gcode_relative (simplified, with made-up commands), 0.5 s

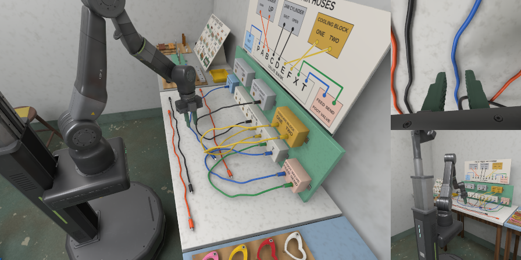R 490 24 843, 4 -24 -97, 99 14 1, 25. Base. Camera 278 -635 1439, 24 70 -68, 94 -33 0

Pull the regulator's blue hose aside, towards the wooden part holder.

G91 G1 X0.3 Y-3.4 Z-18.4 A0.0 B0.2 C0.0 S24.7
